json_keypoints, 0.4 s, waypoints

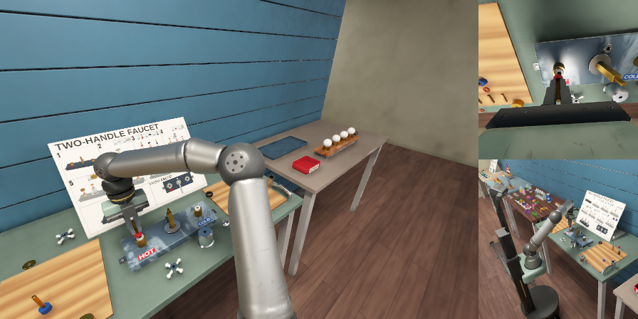R 533 95 110, -9 0 -100, 1 -100 0, 7. Base. Camera 4 94 595, 68 -54 -49, -62 -79 0
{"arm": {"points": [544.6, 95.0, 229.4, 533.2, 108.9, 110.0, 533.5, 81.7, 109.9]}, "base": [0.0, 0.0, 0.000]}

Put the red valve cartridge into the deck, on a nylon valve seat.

{"arm": {"points": [548.9, 92.3, 227.3, 538.2, 102.2, 107.7, 538.4, 82.2, 107.7]}}
